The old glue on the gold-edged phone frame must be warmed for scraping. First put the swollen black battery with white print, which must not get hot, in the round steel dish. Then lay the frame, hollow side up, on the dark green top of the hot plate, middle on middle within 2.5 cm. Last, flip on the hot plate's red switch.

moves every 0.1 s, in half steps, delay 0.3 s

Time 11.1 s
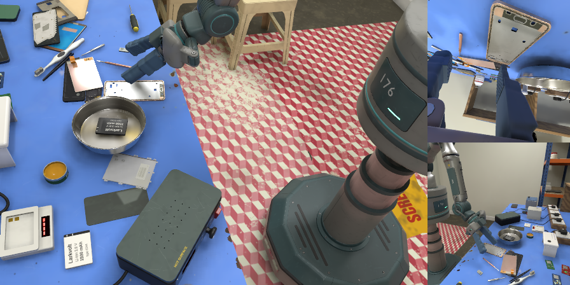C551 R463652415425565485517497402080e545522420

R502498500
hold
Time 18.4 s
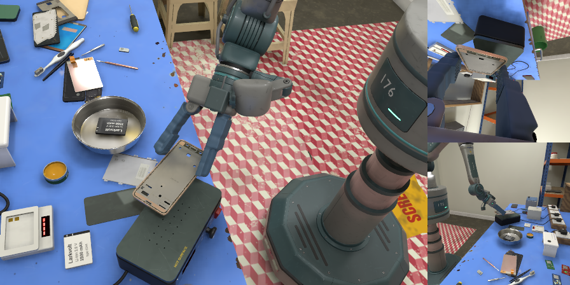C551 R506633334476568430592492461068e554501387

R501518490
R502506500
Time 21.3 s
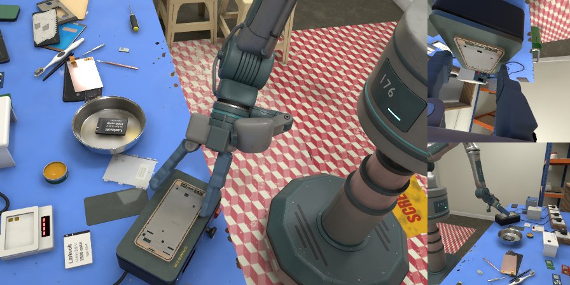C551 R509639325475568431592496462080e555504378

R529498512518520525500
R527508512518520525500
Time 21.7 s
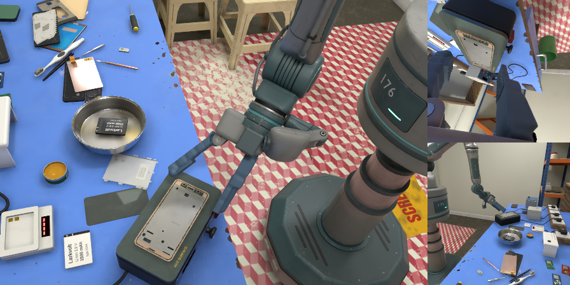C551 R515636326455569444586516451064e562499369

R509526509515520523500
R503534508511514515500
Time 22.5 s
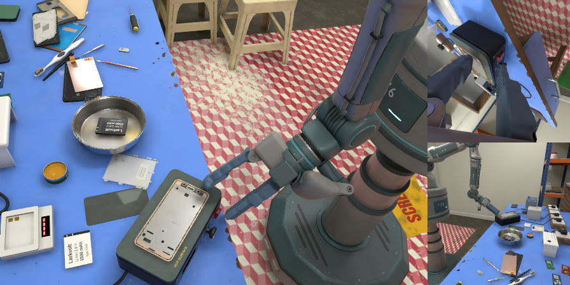C551 R519646328431563464569542441050e564511352

R500500500
R498504498
R500508498
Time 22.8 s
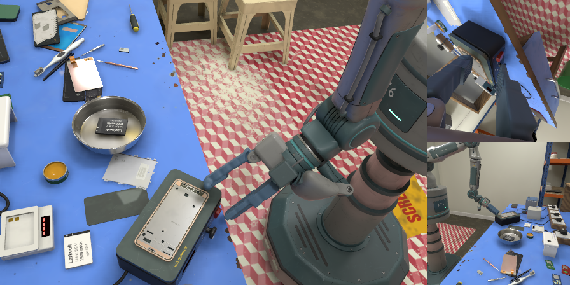C551 R520646328431563464569542441050e564511352

R500508500
R500508502
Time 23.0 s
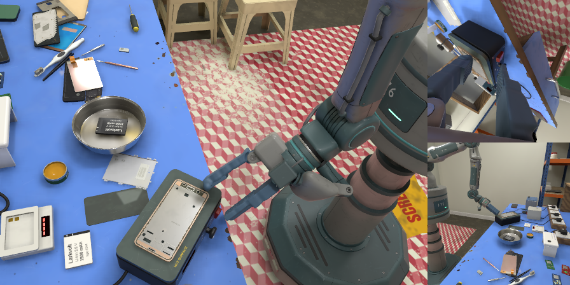C551 R519647328431563464569542441050e564512351

R500508504
R502498502
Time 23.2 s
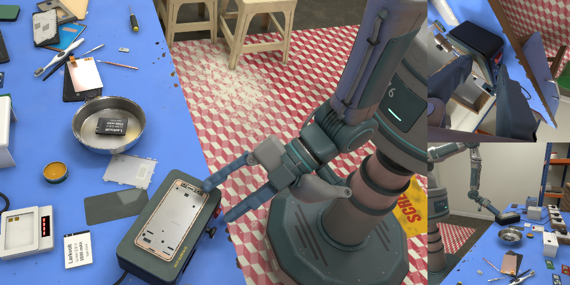C551 R519648327431563464569542441050e563513351

hold
hold
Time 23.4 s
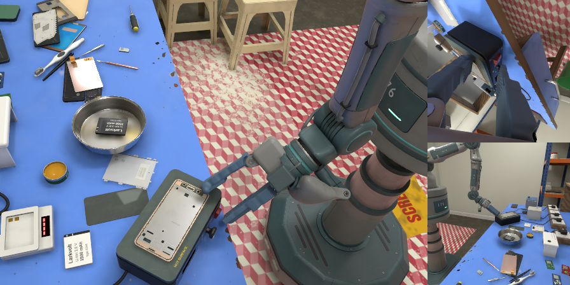C551 R519648327431563464569542441050e563514351

hold
hold
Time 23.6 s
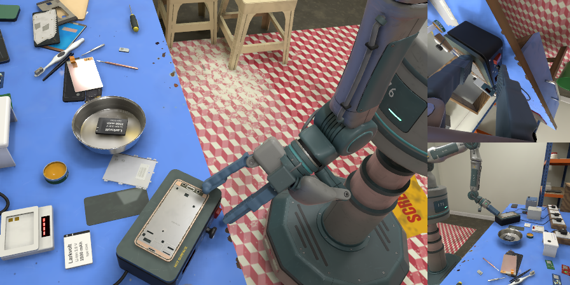C551 R519648327431563464569542441050e563513351

hold
R496500504
R492504506
R489506509
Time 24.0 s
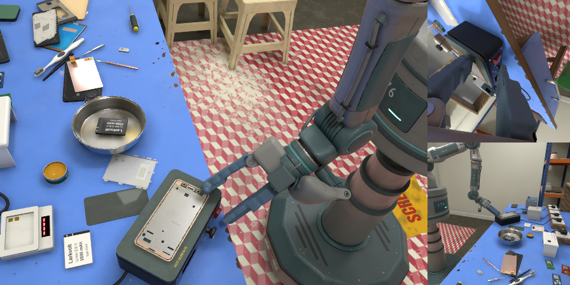C551 R519648327431563464569542441050e563513351

R487504509498500498492
R486504507498500498500
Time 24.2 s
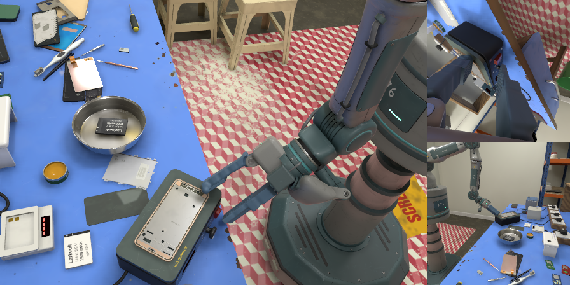C551 R519648328431563464569542441050e563514351

R488504505
hold
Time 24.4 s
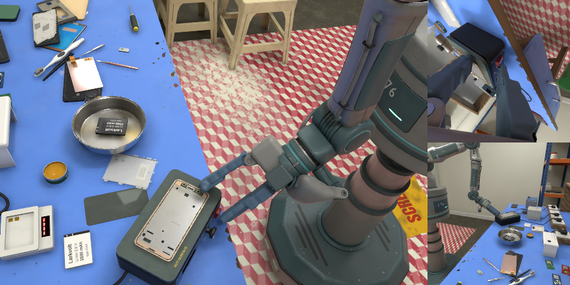C551 R518648328430563465569543441050e562514351

hold
hold
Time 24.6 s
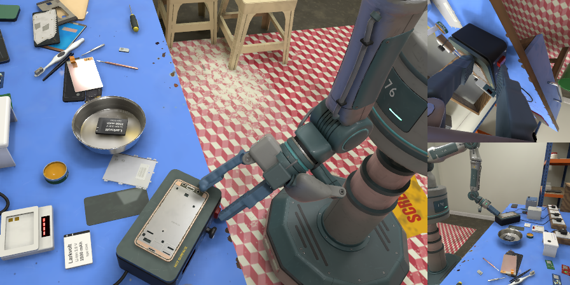C551 R517648329430562465568543441045e562514352

hold
R502502498498500496510
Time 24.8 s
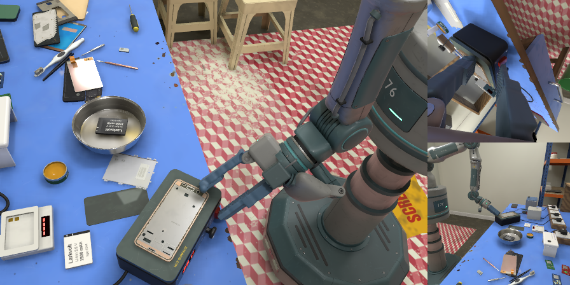C551 R517648329430562465568543441044e562514353

R510492495498500496540
R520476493494502494540
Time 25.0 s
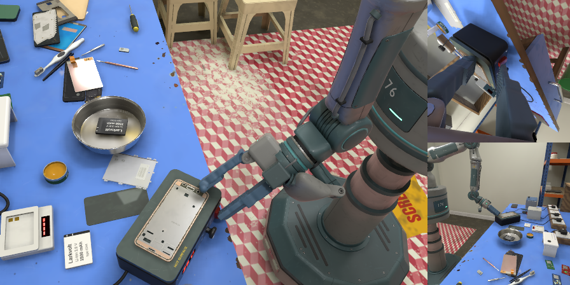C551 R517648329430562465568543441044e562514353

R528458494489506491540
R534440496485512485532
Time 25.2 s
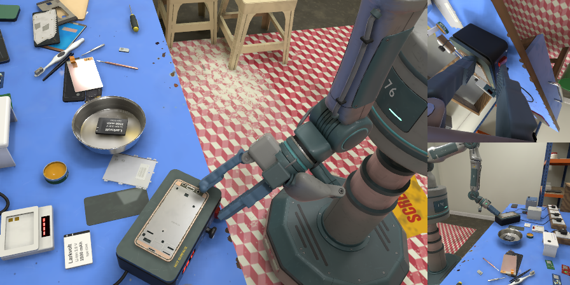C551 R517647329431563465568542441042e563512352

R540430497479516479500
R542426497477518477500
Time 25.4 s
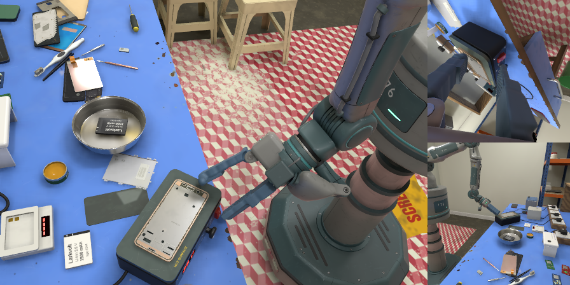C551 R519645328432564465569540439071e563511352

R540426499477518477500
R540426499477520477500
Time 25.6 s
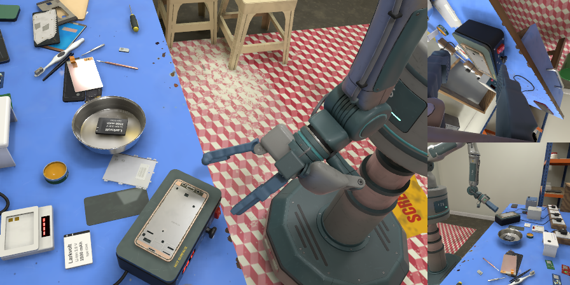C551 R523639328434566464567532433082e567504353

R540428499479518477500
R536440498485512483500
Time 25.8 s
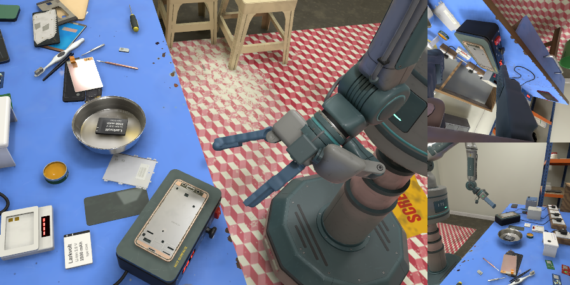C551 R527631327437568463565520426090e572495355

R526454500491506491500
R514474501
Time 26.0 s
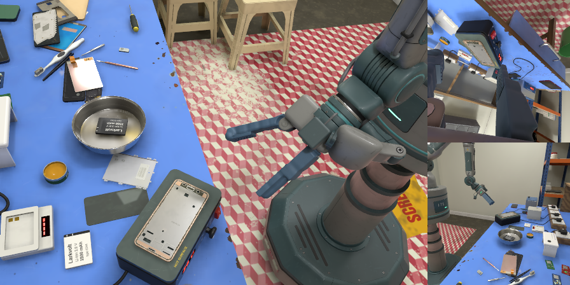C551 R532623327440570462560508420090e578486358

hold
hold
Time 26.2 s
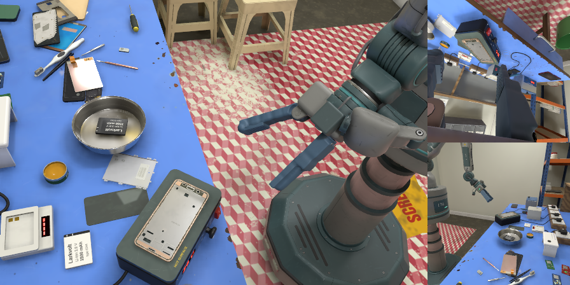C551 R536616327443572461557500418090e586477363

hold
hold
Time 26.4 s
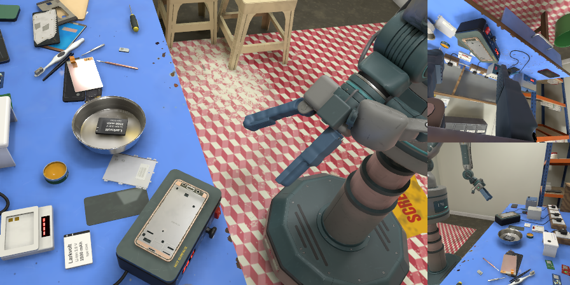C551 R536615327443572461557500418090e587476363

hold
hold
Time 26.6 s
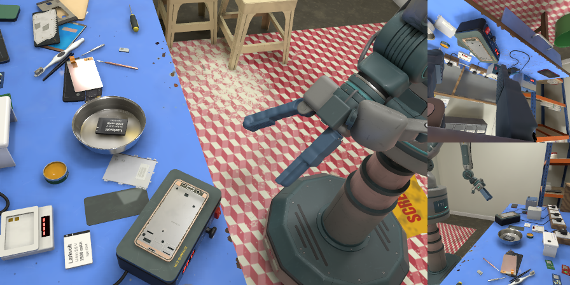C551 R536616327443572460557500418090e587476363

hold
hold
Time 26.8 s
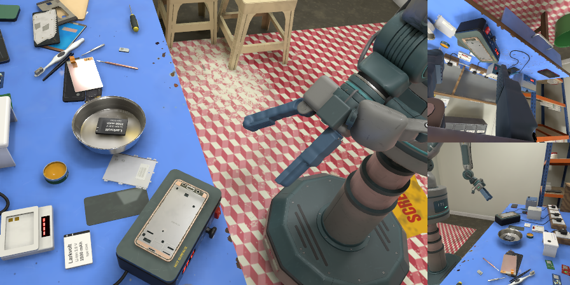C551 R536615327443572460557500418090e587476363

hold
hold
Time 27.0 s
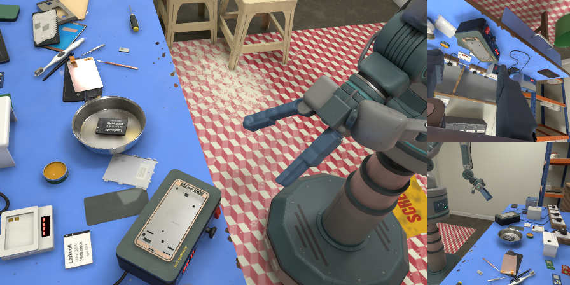C551 R536615327443572460557500418090e587476363

hold
hold
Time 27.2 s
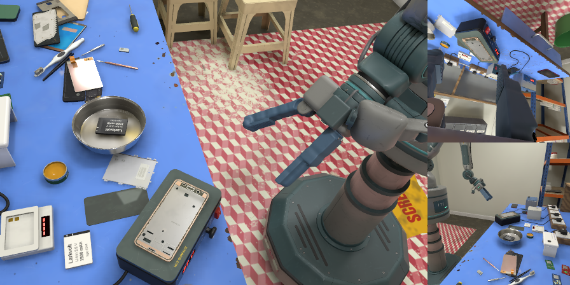C551 R536615327443572460557500418090e587476363

hold
hold
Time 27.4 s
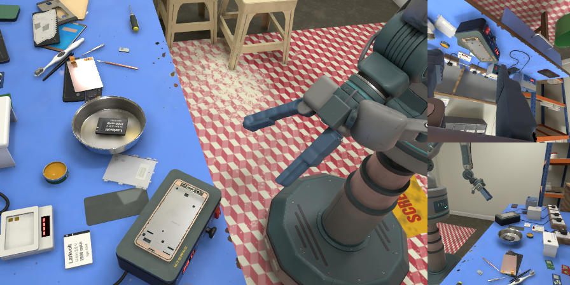C551 R536615327443572460557500418090e587476363

hold
hold
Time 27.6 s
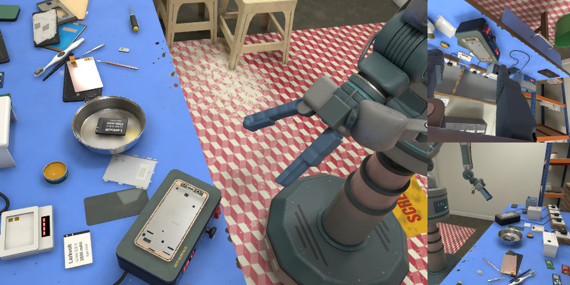C551 R536615327443572460557500418090e587476363

hold
hold
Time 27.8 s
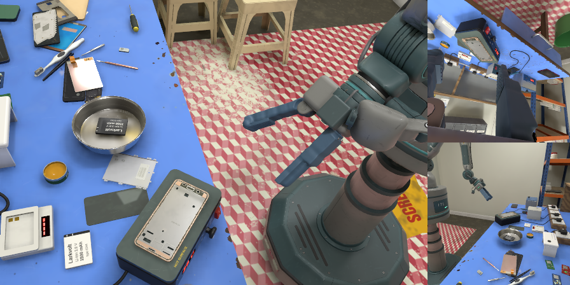C551 R536615327443572460557500418090e587476363

done
